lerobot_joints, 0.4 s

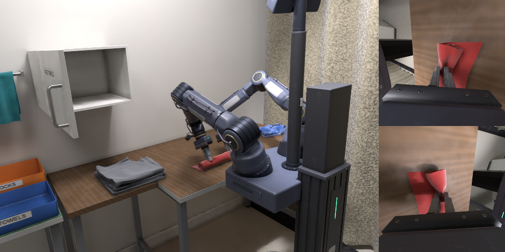R joints 1 66 19 78 -30 76 -56, 442 -85 47, -49 -1 -87, -87 -3 49, 11. L joints 1 66 20 79 -29 75 -53, 437 75 48, -49 -2 -87, 87 2 -49, 10. Torso joints 537. Base. Camera -707 957 665, 80 -53 -28, -57 -82 -6
{"right_j1.pos": 1.3, "right_j2.pos": 66.3, "right_j3.pos": 19.3, "right_j4.pos": 77.7, "right_j5.pos": -30.3, "right_j6.pos": 75.8, "right_j7.pos": -56.5, "right_grip.pos": 10, "left_j1.pos": 1.4, "left_j2.pos": 66.2, "left_j3.pos": 20.0, "left_j4.pos": 78.7, "left_j5.pos": -29.0, "left_j6.pos": 74.6, "left_j7.pos": -53.3, "left_grip.pos": 9, "t1.pos": 536.5, "forward.pos": 0.0, "left.pos": 0.0, "turn_left.pos": 0.0}

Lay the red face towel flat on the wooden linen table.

{"right_j1.pos": 0.7, "right_j2.pos": 78.4, "right_j3.pos": 18.8, "right_j4.pos": 56.7, "right_j5.pos": -25.0, "right_j6.pos": 97.5, "right_j7.pos": -62.5, "right_grip.pos": 8, "left_j1.pos": 1.3, "left_j2.pos": 77.7, "left_j3.pos": 20.0, "left_j4.pos": 58.7, "left_j5.pos": -23.5, "left_j6.pos": 95.4, "left_j7.pos": -59.1, "left_grip.pos": 7, "t1.pos": 536.5, "forward.pos": 0.0, "left.pos": 0.1, "turn_left.pos": 0.0}
